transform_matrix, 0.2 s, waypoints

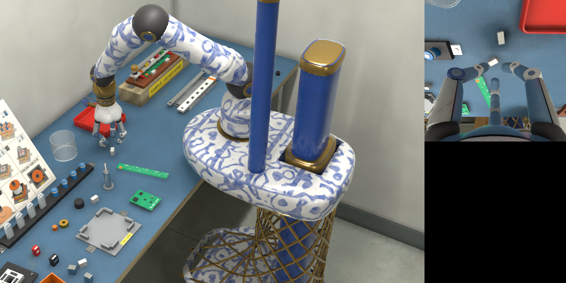R 466 148 62, -1 0 -100, -50 -87 0, 28, tips 0 -22 147, 19 11 147, -19 11 147. Base. Camera -530 1265 1275, 37 -67 -64, -87 -48 0
matrix: 0.865 -0.501 -0.008 0.466 -0.501 -0.865 0.003 0.148 -0.008 0.001 -1.000 0.062; gripper: 0.028; thumb: 0.000 -0.022 0.147; index: 0.019 0.011 0.147; middle: -0.019 0.011 0.147
base: 0.000 0.000 0.000

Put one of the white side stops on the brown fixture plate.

matrix: 0.870 -0.494 -0.008 0.468 -0.494 -0.870 0.003 0.148 -0.008 0.002 -1.000 0.056
